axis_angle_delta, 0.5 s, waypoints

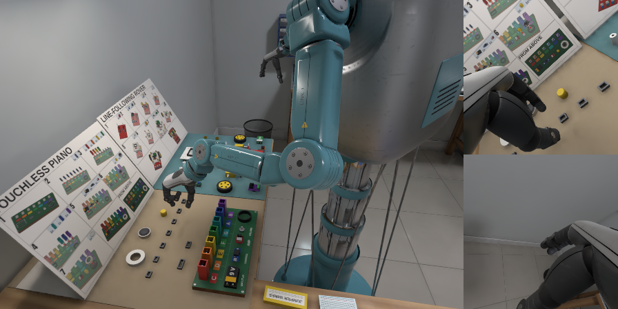R 542 -165 255, 0 0 -100, 100 0 0, 96, tips 15 -12 123, 21 106 124, 4 106 125. L 255 484 82, 1 0 -100, -74 -67 -1, 19, tips 15 -24 125, 15 -70 125, 7 -44 74. Base. Camera -376 774 668, 67 -52 -53, -62 -78 -2

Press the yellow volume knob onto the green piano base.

right position: 0.0 0.0 0.0; rotation: 0.95 0.31 0.06 0.1
left position: 7.3 3.2 -3.3; rotation: -0.16 0.48 -0.86 1.3; gripper: 1.9; thumb: 0.0 0.0 0.0; middle: 0.0 0.0 0.0
base: 0.0 0.0 0.0
